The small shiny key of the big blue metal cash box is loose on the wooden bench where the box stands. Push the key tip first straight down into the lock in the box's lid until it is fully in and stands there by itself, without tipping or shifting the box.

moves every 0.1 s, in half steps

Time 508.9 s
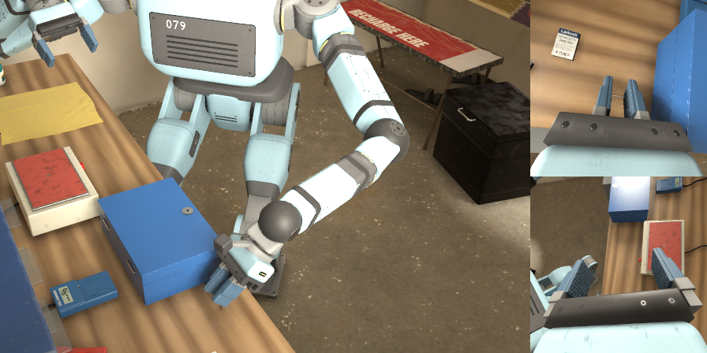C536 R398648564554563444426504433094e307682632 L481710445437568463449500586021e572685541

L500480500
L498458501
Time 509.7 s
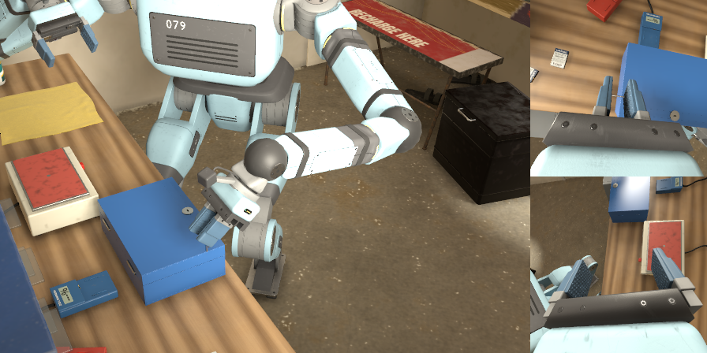C536 R398648564554563444426504433094e307682632 L473685461437568463449500586021e577677540

L453492587
L453500587
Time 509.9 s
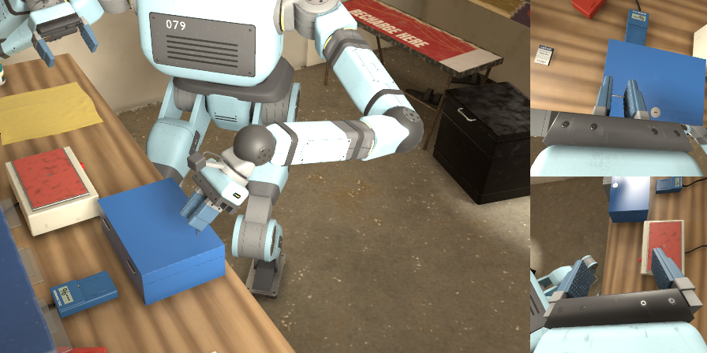C536 R398648564554563444426504433094e307682632 L469684468437568463449500586021e578677540

L455506583e505504504
L460508575
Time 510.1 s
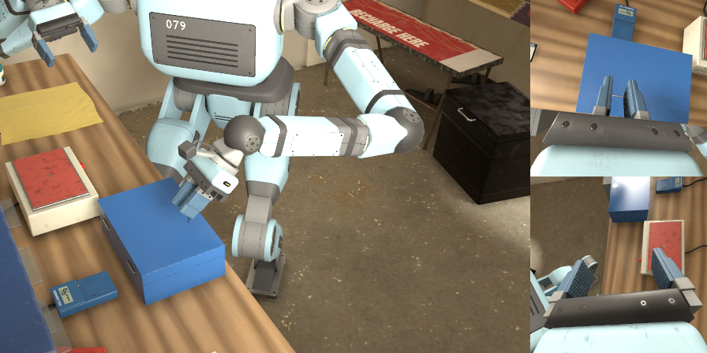C536 R398648564554563444426504433094e307682632 L463685480437568463449500586021e579678541

L468506559
L477506543
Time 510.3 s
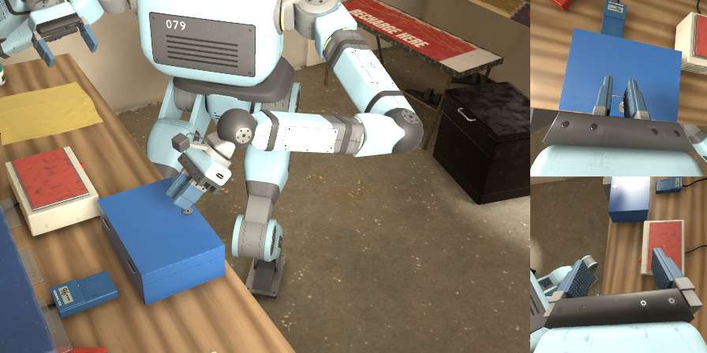C536 R398648564554563444426504433094e307682632 L460686485437568463449500586021e578678541

L487504524
hold
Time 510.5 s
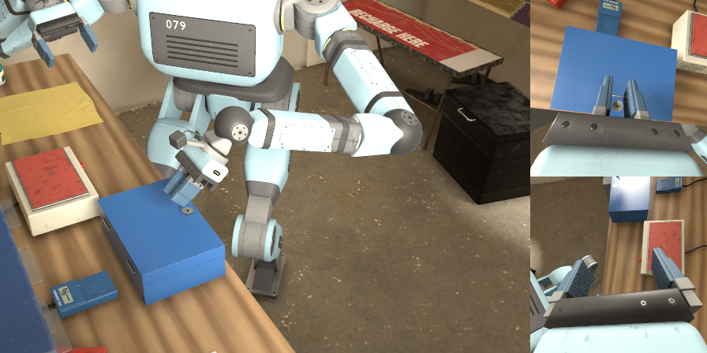C536 R398648564554563444426504433094e307682632 L459686488437568463449500586021e578679541

hold
hold
L507502510
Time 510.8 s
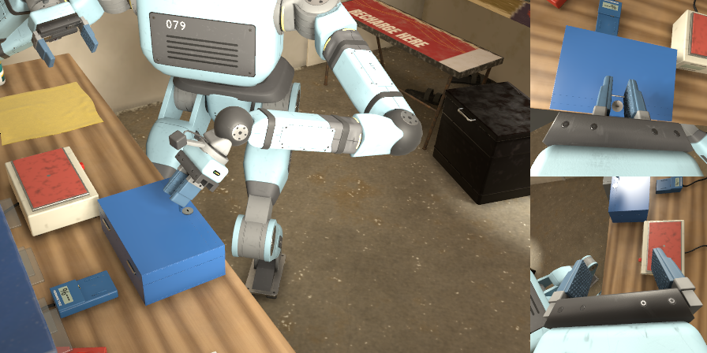C536 R398648564554563444426504433094e307682632 L459686488437568463449500586021e578679541

L514502520
L515504521
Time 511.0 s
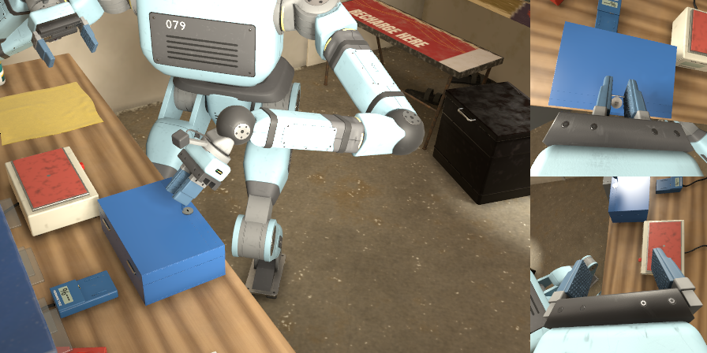C536 R398648564554563444426504433094e307682632 L460687490437568463449500586021e580679542

L510506515
L506508508
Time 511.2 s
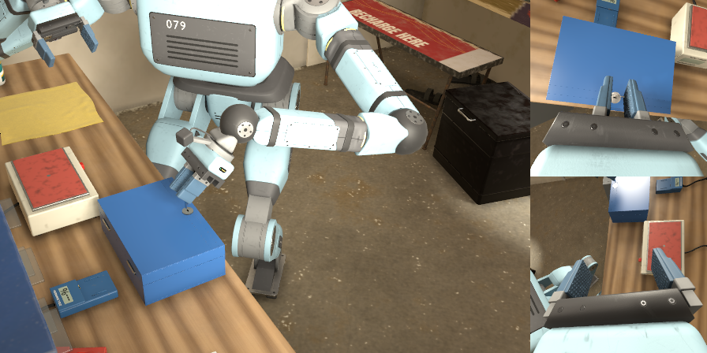C536 R398648564554563444426504433094e307682632 L461687491437568463449500586021e582680543

L502510503
L501514502
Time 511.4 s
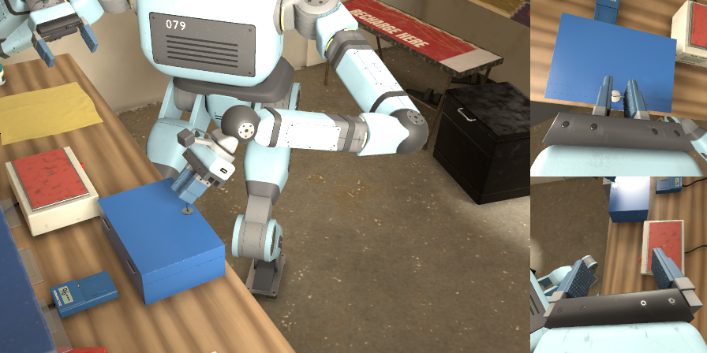C536 R398648564554563444426504433094e307682632 L462688492437568463449500586021e582680543

L500514500
hold
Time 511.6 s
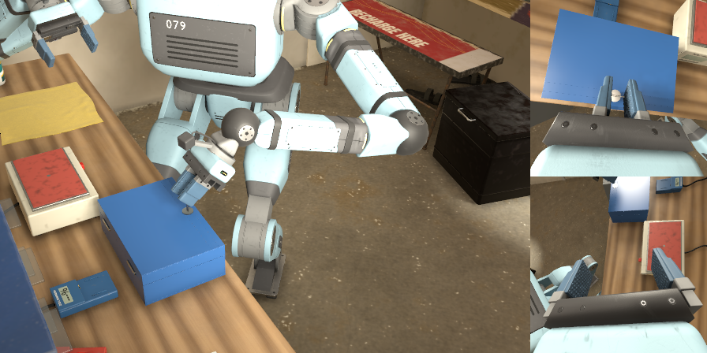C536 R398648564554563444426504433094e307682632 L462690492437568463449500586021e582681544

L500502500
hold
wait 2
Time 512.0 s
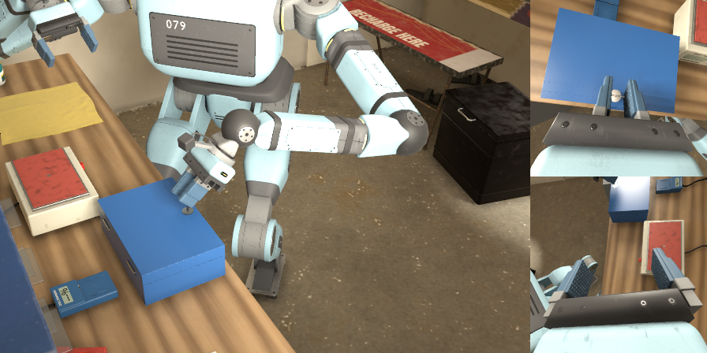C536 R398648564554563444426504433094e307682632 L462690492437568463449500586021e582681544

L499504498
L499508498
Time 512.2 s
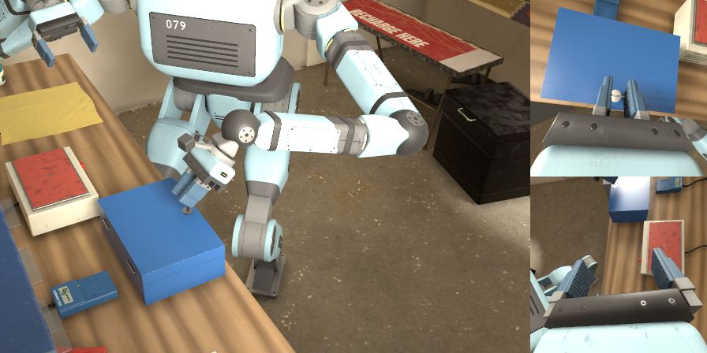C536 R398648564554563444426504433094e307682632 L462691492437568463449500586021e582681544

L500510500
L500510500
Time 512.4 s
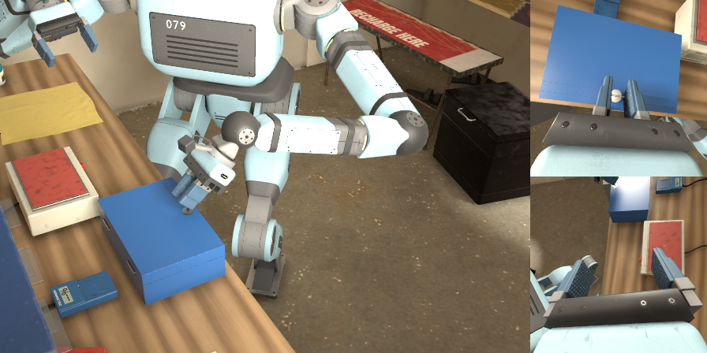C536 R398648564554563444426504433094e307682632 L462692492437568463449500586021e582682544

L500510500
L500512500
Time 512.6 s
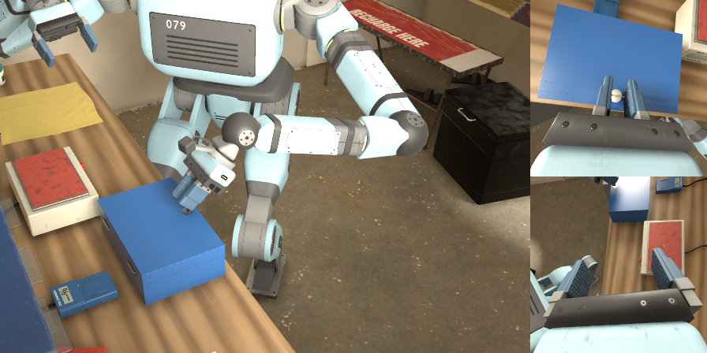C536 R398648564554563444426504433094e307682632 L462692492437568463449500586021e582682544

L499514498
L499514498
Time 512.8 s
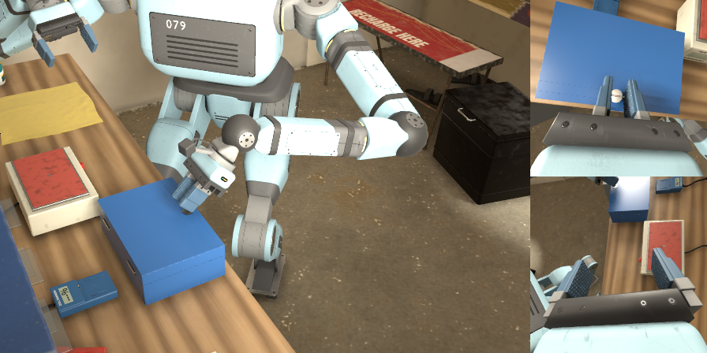C536 R398648564554563444426504433094e307682632 L462693492437568463449500586021e582682544

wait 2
L498504501
L497502500500500500521
